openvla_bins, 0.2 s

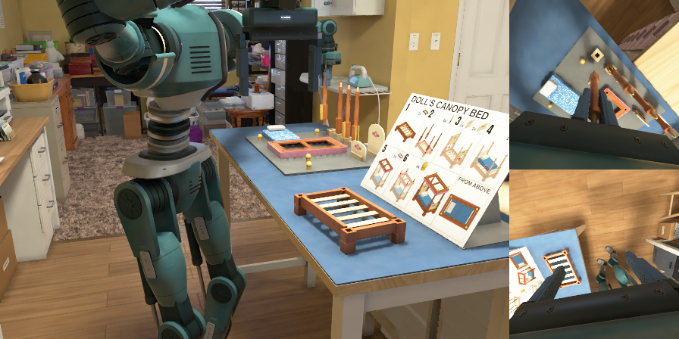R 40 -136 762, 1 95 30, -95 11 -30, 110. L 278 -341 1835, 2 95 32, 72 21 -66, 16. Base. Camera 462, -1 -95 -30

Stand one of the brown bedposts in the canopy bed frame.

128 128 128 128 128 128 255 112 137 98 127 125 127 1 128 128 128
